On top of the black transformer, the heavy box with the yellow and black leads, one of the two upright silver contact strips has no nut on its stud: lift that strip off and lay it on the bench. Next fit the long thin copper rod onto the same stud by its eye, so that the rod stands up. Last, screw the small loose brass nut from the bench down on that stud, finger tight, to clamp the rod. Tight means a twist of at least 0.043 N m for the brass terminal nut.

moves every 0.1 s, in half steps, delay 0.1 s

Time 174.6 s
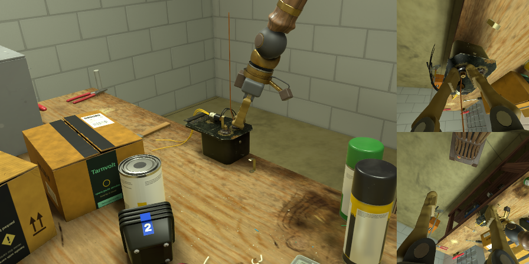C525 R594525512500600501464501407100e642465571 L522595466466594509475500403015e583479441

L508498503499500502500
L507498504
hold
L507500504501502503493
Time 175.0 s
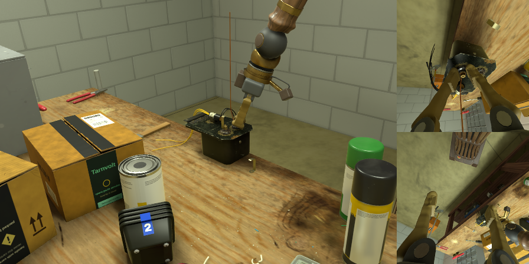C525 R594525512500600501464501407100e642465571 L522594466465594508476500403015e583479442

L506500502501512503500
L506500500500526500500
L506500500500556500500e464562382
L506498500500582500500
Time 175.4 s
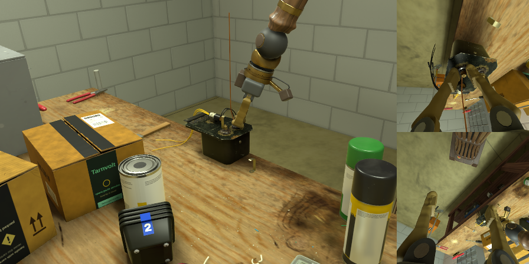C525 R594525512500600501464501407100e642465571 L522594467465593510473500404015e583479440

L504498501502602501500
L500498500501610503500
L499496497501600503500
L497496495501582503500
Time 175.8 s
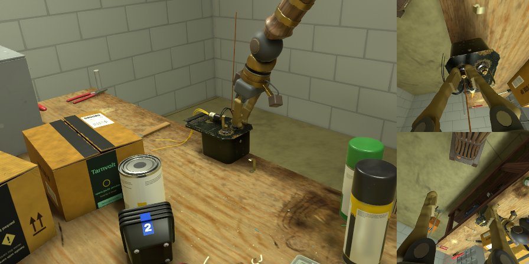C525 R594525511500600501464501407100e642465571 L523594467475594525429500430009e580489414

L499496496501552503500
hold
hold
L501498496499502502500
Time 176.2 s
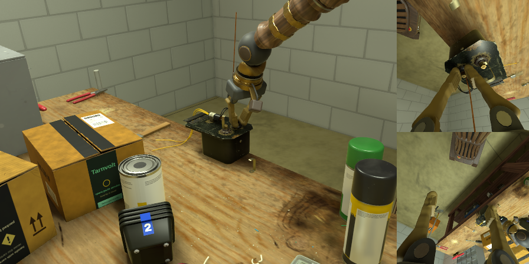C525 R594525512500600501464501407100e642465571 L522594467486593533408500460009e580500403

hold
hold
hold
L502498501499500502506
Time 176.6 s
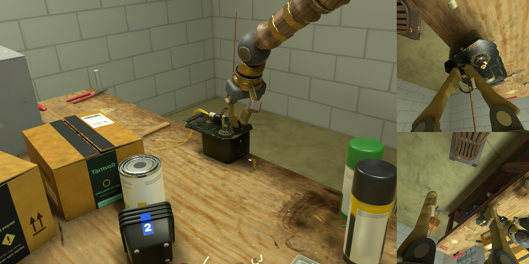C525 R594525512500600501464501407100e642465571 L522594466486593533408500461009e580500403

L501498503499494502500
L503498505499462502500
L507498504500426500500e487460576
L511498506500396500500e489432621
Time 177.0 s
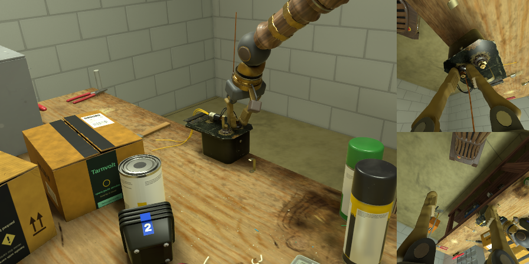C525 R594525512500600501464501407100e642465571 L522595467484593532410500457015e579499404

L511498504500388500500e494428656
L508496503499398502500e500446663
L506496500499418502500e504474639
L506498500499448502500
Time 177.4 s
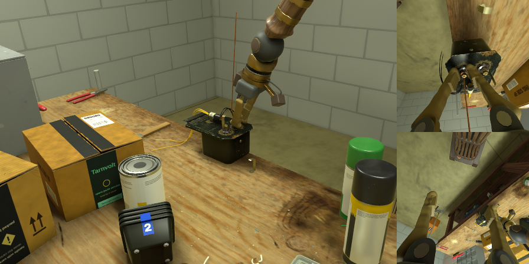C525 R594525512500600501464501407100e642465571 L523595468470593519448500415015e580483425

L506498500499476502493
L508500501500500500500
L508500501500520500500
L506500500500550500500
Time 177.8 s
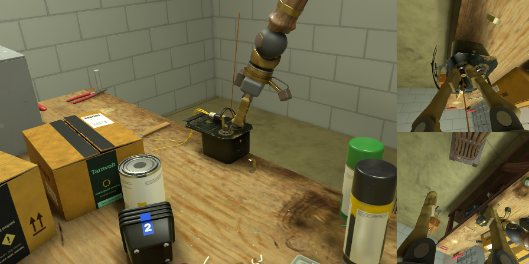C525 R594525512500600501464501407100e642465571 L522594468466593511468500405010e582479437

L506500500500576500500
L505500497499596502500
L503498497499602502500
L501498496501592503500
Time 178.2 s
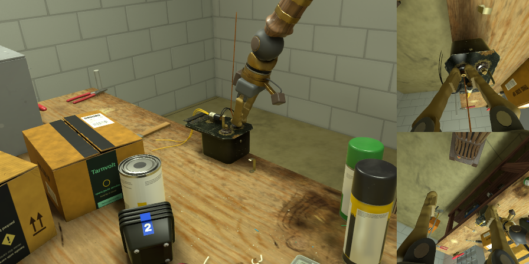C525 R594525512500600501464501407100e642465571 L522594467471594520443500418009e580486418

L501498496502576501500
L501498496501550503500
hold
hold
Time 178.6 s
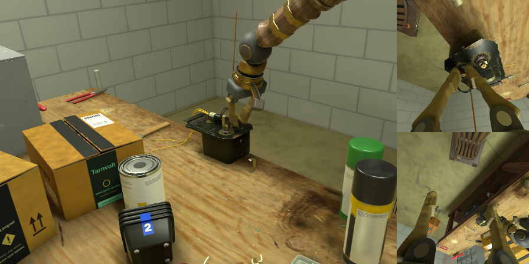C525 R594525512500600501464501407100e642465571 L522594467485593533409500457009e579499404

hold
hold
hold
L503500497499500502506
hold
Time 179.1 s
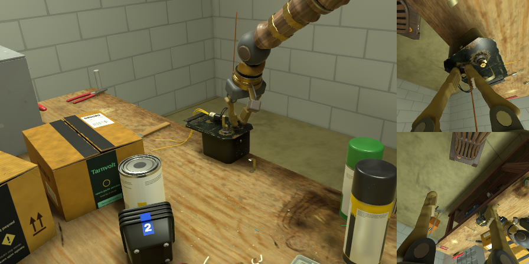C525 R594525512500600501464501407100e642465571 L522594467486593533408500461009e579500403

hold
hold
L504496499498480499500
L508498501498444499500e488478555
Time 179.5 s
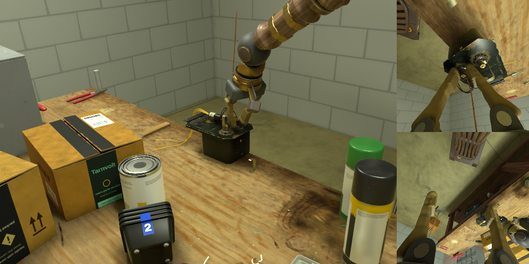C525 R594525512500600501464501407100e642465571 L522594467485593533408499461015e579500403

L511500504498412499500e487442601
L513500504500398500500e491422645
L511498504499400502500
L510498501499408502500
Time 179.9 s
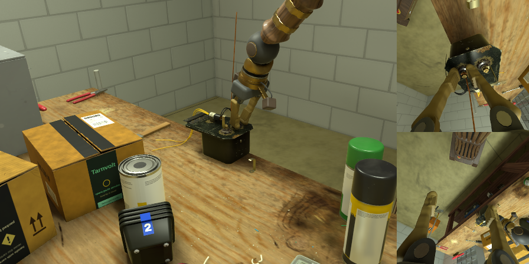C525 R594525511500600501464501407100e642465571 L523595467477594527424500435015e579489414

L506496500499424502500
L506498502499450502500
hold
hold
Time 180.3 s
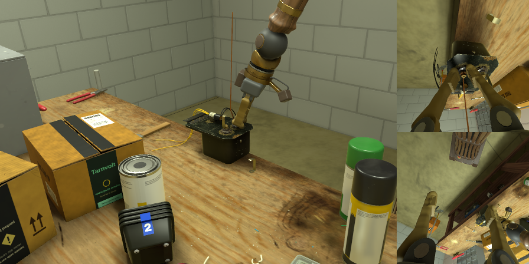C525 R594525512500600501464501407100e642465571 L523594468466593512467500406015e583479439

hold
L506500500500500500500
hold
hold
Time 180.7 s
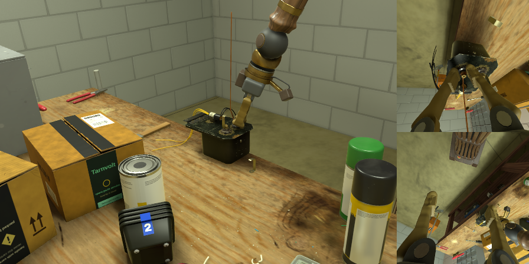C525 R594525512500600501464501407100e642465571 L523595468465593510470499404015e583478442

hold
hold
hold
L508500501500502500493
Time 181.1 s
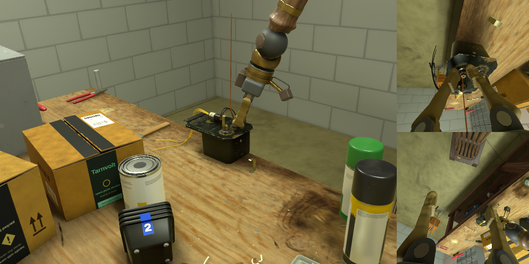C525 R594525512500600501464501407100e642465571 L523595468466593510471500404015e583479441

L508500501502510501500
L508500501502520501500
L506502500500542500500
L506500500500562500500
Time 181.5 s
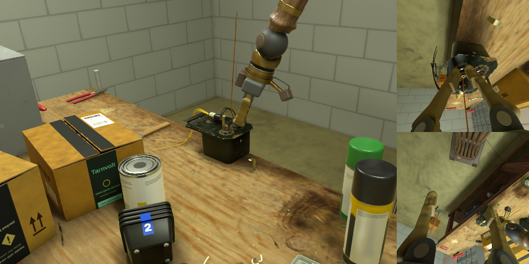C525 R594525512500600501464501407100e642465571 L523594468466593512467500406009e583479439

L504500499499578502500
L503500499501582503500
L501498498501576503500
L501498498499562502500
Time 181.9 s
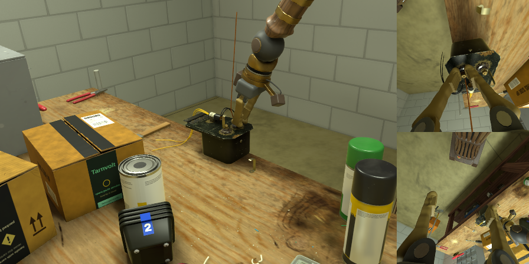C525 R594525511500600501464501407100e642465571 L523594467473593523435500424009e580486418

L503498499499540502500
L503498499499522502500
hold
hold
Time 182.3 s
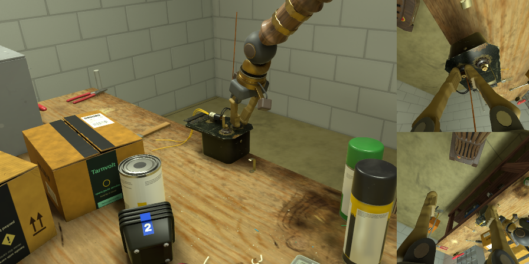C525 R594525512500600501464501407100e642465571 L523594467480593530417500444009e579495407

hold
hold
L503498499499500502506
hold
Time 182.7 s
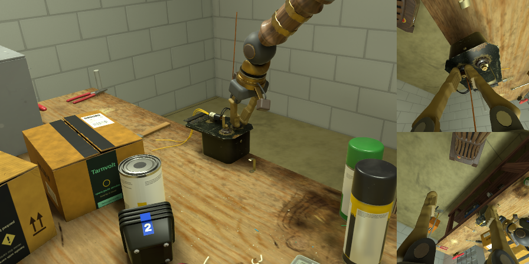C525 R594525512500600501464501407100e642465571 L523594467481593530416500446009e579495406

hold
hold
L506498500499482502500
L509498503499454502500e487486563
